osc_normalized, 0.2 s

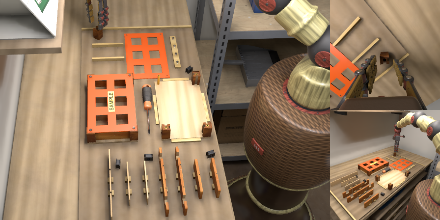R 472 -702 95, -1 0 -100, 47 -88 0, 42. Base. Camera 978 623 1208, -35 -55 -75, -87 48 5

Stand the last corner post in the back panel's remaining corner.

[0.000, 0.003, -0.042, 0.000, 0.000, 0.000, 0.36, 0.000, 0.000, 0.000]
